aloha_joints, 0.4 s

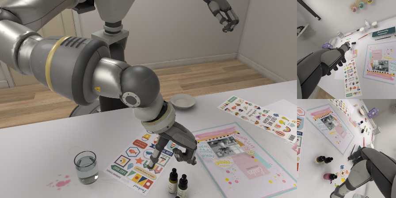R joints 39 77 -41 93 87 -52 -38, 527 -446 920, 0 -23 -97, 73 67 -15, 61, tips 13 -11 103, 13 89 104, 5 36 63, -9 34 56, -18 32 50. L joints 105 14 -88 114 60 -97 98, 493 -76 1106, 0 0 -100, -100 0 0, 0, tips 54 -80 67, 20 -68 88, 4 -71 93, -11 -66 89, -26 -58 77. Torso joints 261. Camera 635 -760 1293, -40 74 -54, 88 48 0
[1.826, 0.237, -1.532, 1.994, 1.051, -1.698, 1.713, 0.00, 0.054, -0.080, 0.067, 0.020, -0.068, 0.088, 0.004, -0.071, 0.093, -0.011, -0.066, 0.089, -0.026, -0.058, 0.077, 0.674, 1.337, -0.718, 1.626, 1.512, -0.906, -0.663, 0.75, 0.013, -0.011, 0.103, 0.013, 0.089, 0.104, 0.005, 0.036, 0.063, -0.009, 0.034, 0.056, -0.018, 0.032, 0.050, 0.261]

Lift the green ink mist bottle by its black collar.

[1.829, 0.237, -1.530, 1.996, 1.052, -1.700, 1.714, 0.00, 0.055, -0.080, 0.067, 0.019, -0.068, 0.089, 0.004, -0.071, 0.094, -0.011, -0.066, 0.089, -0.026, -0.058, 0.077, 0.720, 1.271, -0.735, 1.549, 1.724, -0.940, -0.804, 0.75, 0.013, -0.010, 0.103, 0.013, 0.089, 0.104, 0.005, 0.036, 0.063, -0.009, 0.034, 0.056, -0.018, 0.032, 0.050, 0.261]
